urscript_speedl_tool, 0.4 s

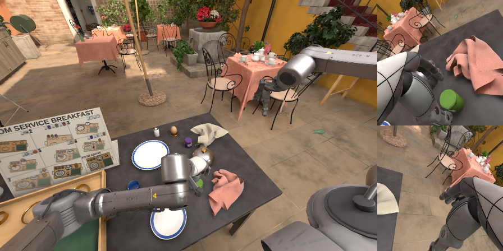R 332 383 573, -1 100 0, 9 0 100, 104, tips 9 -10 133, 25 112 135, 7 113 135, -11 113 131. L 42 569 303, 0 100 0, -64 0 -77, 65, tips 12 -10 134, 26 -91 136, 7 -91 135, -11 -44 71. Base. Head -20 41. Camera 1467, 0 66 75, 100 0 0

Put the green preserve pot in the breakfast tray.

speedl(in_tool([-0.001, 0.000, 0.000, 0.00, 0.00, 0.00]), a=5) # right
rq_move(0) # right
set_thumb([0.000, 0.000, 0.000]) # right
set_index([0.000, 0.000, 0.000]) # right
set_middle([0.000, 0.000, 0.000]) # right
set_ring([0.000, 0.000, 0.000]) # right
speedl(in_tool([-0.001, 0.003, 0.001, 0.00, 0.00, 0.00]), a=5) # left
rq_move(96) # left
set_thumb([0.000, 0.000, 0.000]) # left
set_index([0.000, 0.000, 0.000]) # left
set_middle([0.000, 0.000, 0.000]) # left
set_ring([0.000, 0.000, 0.000]) # left
set_base([0.000, 0.000, 0.000])
set_head([0.00, 0.00])
